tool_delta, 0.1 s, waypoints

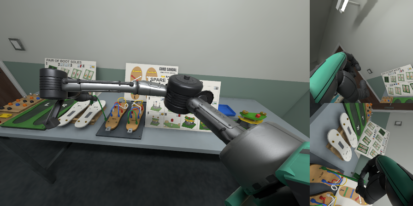R -264 258 403, 38 62 69, -91 9 41, 0, tips 18 38 107, 19 52 108, 6 45 63, -10 43 55, -23 42 51. L -398 -126 187, -33 65 68, 29 76 -58, 15, tips 17 -26 106, 17 -68 108, 7 -43 74, -10 -40 66, -21 -39 59. Base. Head -27 28. Camera 472, 3 55 83, 100 -5 0

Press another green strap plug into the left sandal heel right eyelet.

R504490524500500500501t501510494i502490494m501500500r500500501l501500500 L500501500500500501499t500500500i500500500m500500500r500500500l501500500 B500500501 E503500
